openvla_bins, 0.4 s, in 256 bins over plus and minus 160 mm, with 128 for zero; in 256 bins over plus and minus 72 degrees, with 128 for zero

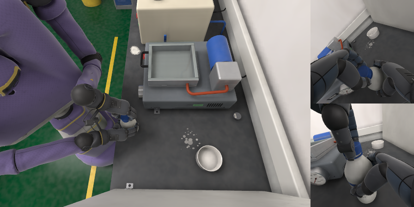R -126 95 699, 31 -40 86, 93 31 -19, 61, tips 17 2 106, 26 79 107, 7 79 107. L -126 57 624, 4 42 91, -100 5 1, 29, tips 17 -16 106, 26 -60 107, 7 -60 107. Camera 754, -3 -42 -90

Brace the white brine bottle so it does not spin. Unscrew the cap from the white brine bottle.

128 128 128 128 128 128 143 128 128 128 128 128 128 128 128 128 128 128 128 128 122 116 43 128 128 128 128 128 128 128 128 128
